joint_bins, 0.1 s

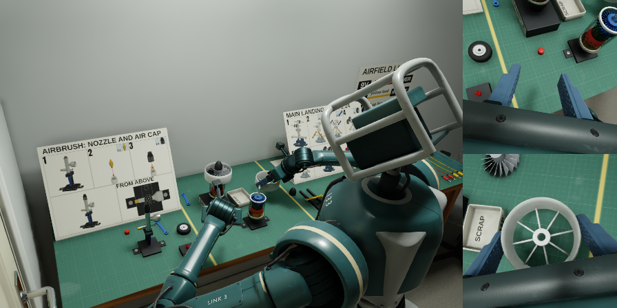R joints 46 63 -59 113 -141 61 52, 528 -294 66, 65 1 -76, 3 -100 0, 95. L joints 50 45 -59 127 -129 64 23, 441 54 125, 45 -54 -71, -76 -65 0, 52. Torso joints 383. Base. Camera -145 720 885, 56 -65 -51, -73 -68 7

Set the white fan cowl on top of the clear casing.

134 129 132 137 136 137 126 206 128 128 128 128 128 128 128 121 128 128 128 128
